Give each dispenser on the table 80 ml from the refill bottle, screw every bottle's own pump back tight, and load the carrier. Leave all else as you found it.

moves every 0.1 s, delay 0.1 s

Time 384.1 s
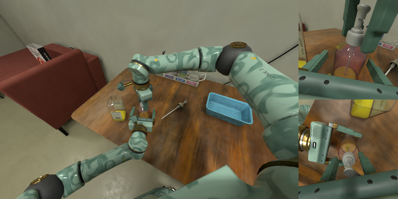C548 R491606342500600500458500591051e562540332 L493621347510515598599499490100e426601256 E480548

R500496499 L499500496
R500487499 L499498487500499500500
R500476500 L497496478500499500500
R502464501 L495495468
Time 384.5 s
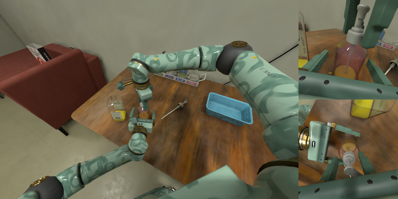C548 R491603342500600500458500591051e563537332 L492621343509515599600500491100e425602253 E480548

R506457502500500501500 L491494462501499500504
R516463506499499502500 L481493467501498500500
R527474511497498503500 L470494478500497500500
R539488515496497505500 L458495491500497500500e467492486
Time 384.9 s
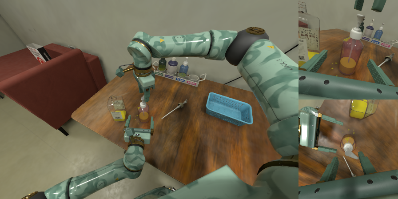C548 R494589343498600500457499590051e567531331 L488619330508514599600499492104e419605245 E480548

R547497518496496506500 L451495499501496500500e464487489
R550505519497496507500 L449496503501496501500
R550509519496497507500 L452496504501496500500
R550512519496497506500 L463497502500496500500
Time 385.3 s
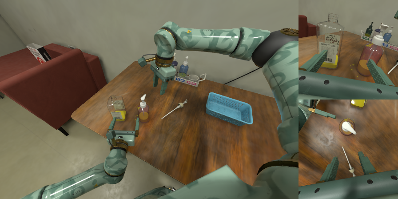C548 R512587351490599495452500588051e586532327 L469617328503514599600500497104e405600240 E480548

R550515519496496506500 L474497502
R549517518496496506500 L487498501
R549518518496496506500
R548519518496497506500
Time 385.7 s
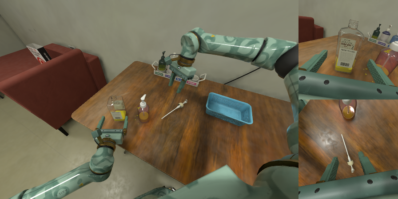C548 R533593359481597488448500585051e600536319 L457616329499514599600500501104e398597236 E480548

R545520517497497506500
R537524514497497505500
R527528510498498503500
R515527506499499501500
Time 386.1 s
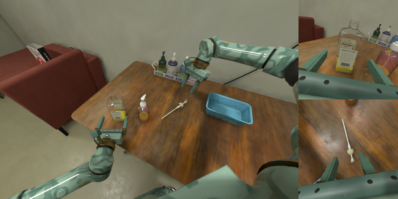C548 R552602366473594481444500583051e605540316 L457616329499514599600500501104e397597236 E480548

R506522502
R501512500
R500504499
hold
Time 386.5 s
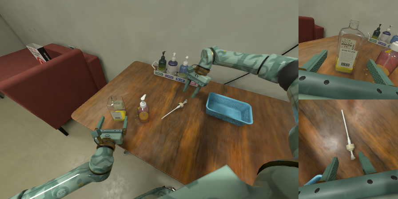C548 R556611368472594480443501582051e605544316 L457616329499514599600500501104e398597236 E480548

hold
hold
hold
hold
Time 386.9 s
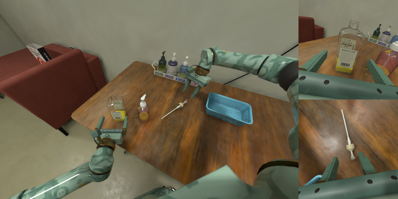C548 R556611368472594480443500582051e605544316 L457616329499514599600500501104e398597236 E480548

R500500500
hold
hold
hold
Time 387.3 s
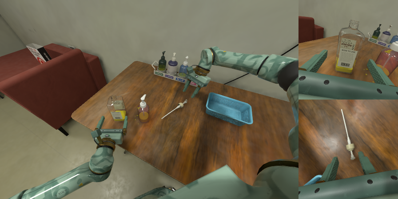C548 R556611368472594480443500582051e605544316 L457616329499514599600500501104e398597236 E480548

R497504498498500503506 L500501505
R494509497496499507500 L499502512
R489517495492499512500 L499502523
R486523493489499516500 L500504530500499500488
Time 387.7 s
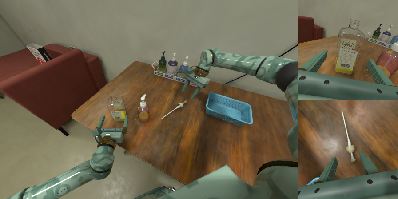C548 R554614367466591476442500582057e603547317 L457617333499514599600500501104e399596240 E480548

R485529492488499517500 L500504535
R487531494489499515500 L500504533
R490531496493500510500 L499502526
R494529497496500506500 L500502517
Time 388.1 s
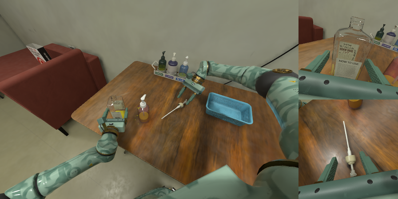C548 R549624365449578463441500581057e596556320 L457619345498514599600500502092e403596246 E480548

R498523498 L500500508
R500516499 Le499497504
R500508500
R500503500500500500466
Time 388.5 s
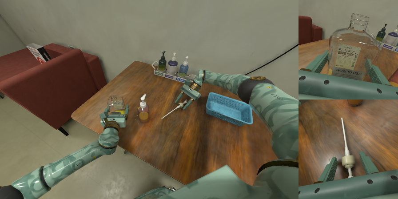C548 R547635364445573460441500581057e588563321 L456619350498514599600500502092e404595250 E480548

R500500500
hold
hold
L500500499
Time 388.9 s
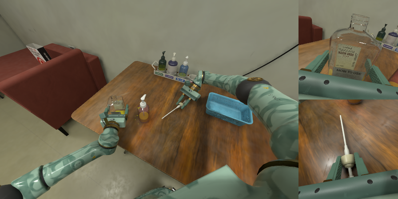C548 R547635364445573460441500581031e588563321 L456619350498514599600500502092e404595250 E480548

hold
L500500499500500500474
hold
hold
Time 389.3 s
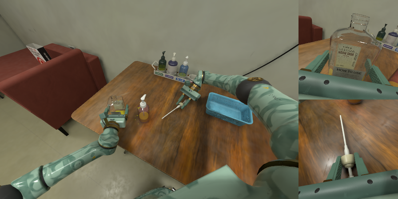C548 R547635364445573460441500581031e588563321 L456619350498514599600500502077e404595250 E480548

L500499500
hold
L500499500501500500494
hold
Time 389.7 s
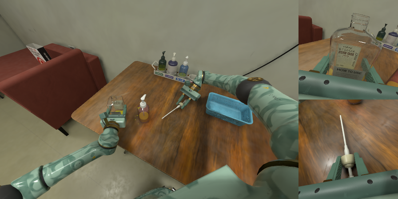C548 R547635364445573460441500581031e588563321 L456619350498514599600500502072e404595250 E480548

hold
hold
R500496499
R500491499
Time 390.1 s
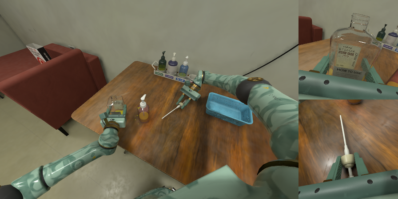C548 R547635364445573460441500581031e588563321 L456619350498514599600500502072e405595250 E480548

R500481500
R500469500
R500456499
R500446499500500500500
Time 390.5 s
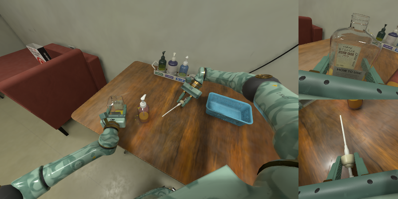C548 R547628364445573460441500581031e592559321 L456619350498513599600500502072e405595250 E480548

R500441499500500500500e518469496
R499439500
R499439500
R497441499501498501500
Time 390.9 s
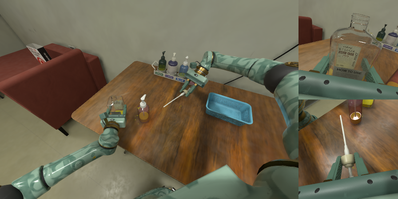C548 R547604364445574461441500581031e600547319 L456619350498513599600500502072e405595250 E480548

R489444497506493504500
R479449495510487508500
R467456493516480512500
R458461492521474516500
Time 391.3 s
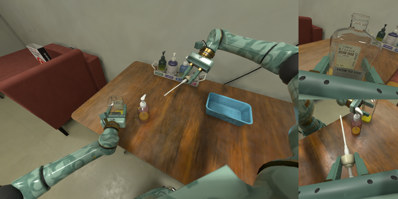C548 R543581363445574461434490574031e603539318 L456619350498513599600500502072e405595250 E480548

R452464490525470518500
R450466490527469519500
R449468490527469519500
R448470490528469518500
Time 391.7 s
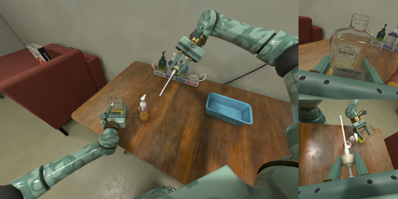C548 R521564359443574465418448525031e596534322 L456619350498513599600500502072e405595250 E480548

R448473489529468518500
R448477489530468518500e474492512
R447482489530468518500
R448487489530468517500
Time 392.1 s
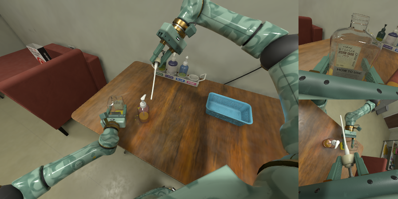C548 R499554354440573468437432463031e585531327 L456619350498513599600500502072e405595250 E480548

R448491489530468517500
R447495490531468516500
R447497490532469516500
R448499490531469515500
